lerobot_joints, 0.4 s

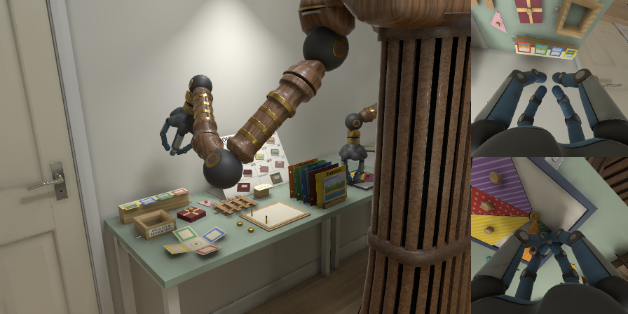R joints 66 75 -127 115 57 -66 -25, 490 -310 28, 0 -1 -100, 5 100 -1, 8, tips 0 -14 178, 14 -1 179, -1 14 179, -14 0 179. L joints 90 46 -79 127 31 -100 -12, 600 540 300, 46 26 -85, -83 46 -31, 24, tips 0 22 179, 22 0 179, 0 -22 179, -21 0 179. Torso joints 469. Camera -760 1005 646, 85 -46 -27, -49 -87 -5
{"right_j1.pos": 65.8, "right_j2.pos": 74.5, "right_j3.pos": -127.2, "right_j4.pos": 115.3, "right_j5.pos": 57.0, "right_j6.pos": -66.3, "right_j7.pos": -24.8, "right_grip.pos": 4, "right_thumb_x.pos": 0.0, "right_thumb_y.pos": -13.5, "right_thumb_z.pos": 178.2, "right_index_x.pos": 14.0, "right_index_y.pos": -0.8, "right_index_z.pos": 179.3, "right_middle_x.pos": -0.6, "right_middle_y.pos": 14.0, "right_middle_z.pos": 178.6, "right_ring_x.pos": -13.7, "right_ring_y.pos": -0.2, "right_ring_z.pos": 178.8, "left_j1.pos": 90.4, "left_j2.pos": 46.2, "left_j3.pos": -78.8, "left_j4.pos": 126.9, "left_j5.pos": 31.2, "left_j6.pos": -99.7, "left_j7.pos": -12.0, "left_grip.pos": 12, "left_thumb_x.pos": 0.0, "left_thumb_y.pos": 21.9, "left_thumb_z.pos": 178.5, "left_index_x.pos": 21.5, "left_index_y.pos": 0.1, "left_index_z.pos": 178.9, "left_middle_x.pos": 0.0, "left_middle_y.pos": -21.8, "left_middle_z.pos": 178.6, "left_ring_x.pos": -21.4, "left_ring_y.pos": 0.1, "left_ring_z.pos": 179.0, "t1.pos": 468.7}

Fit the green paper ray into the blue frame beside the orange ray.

{"right_j1.pos": 65.8, "right_j2.pos": 74.5, "right_j3.pos": -127.3, "right_j4.pos": 115.4, "right_j5.pos": 56.7, "right_j6.pos": -66.4, "right_j7.pos": -24.5, "right_grip.pos": 7, "right_thumb_x.pos": 0.0, "right_thumb_y.pos": -17.4, "right_thumb_z.pos": 178.8, "right_index_x.pos": 18.0, "right_index_y.pos": -0.9, "right_index_z.pos": 179.3, "right_middle_x.pos": -0.4, "right_middle_y.pos": 16.9, "right_middle_z.pos": 179.0, "right_ring_x.pos": -17.3, "right_ring_y.pos": -0.7, "right_ring_z.pos": 179.2, "left_j1.pos": 90.4, "left_j2.pos": 46.2, "left_j3.pos": -78.7, "left_j4.pos": 127.0, "left_j5.pos": 31.3, "left_j6.pos": -99.7, "left_j7.pos": -11.9, "left_grip.pos": 12, "left_thumb_x.pos": 0.0, "left_thumb_y.pos": 22.2, "left_thumb_z.pos": 179.3, "left_index_x.pos": 21.8, "left_index_y.pos": 0.0, "left_index_z.pos": 179.1, "left_middle_x.pos": 0.0, "left_middle_y.pos": -22.1, "left_middle_z.pos": 179.4, "left_ring_x.pos": -21.7, "left_ring_y.pos": 0.0, "left_ring_z.pos": 179.2, "t1.pos": 468.5}
